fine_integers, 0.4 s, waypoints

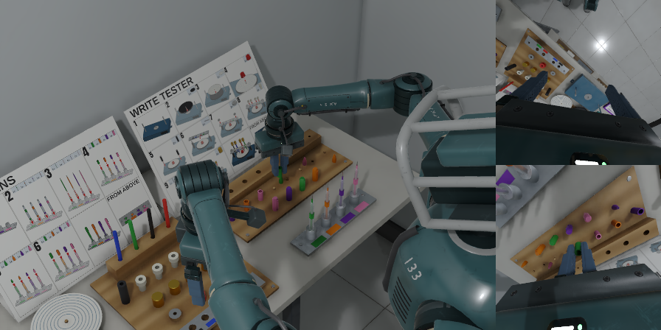R 468 -432 953, 1 0 -100, 78 63 1, 12. L 452 110 1203, 0 0 -100, 0 100 0, 110. Base. Camera 144 819 2134, 23 -71 -67, -96 -27 -4
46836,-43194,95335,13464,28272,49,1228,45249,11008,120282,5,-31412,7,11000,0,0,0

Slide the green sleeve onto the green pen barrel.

37500,-33305,102590,8382,30259,-18,0,45268,11028,120312,4,-31416,7,11000,3,3,1
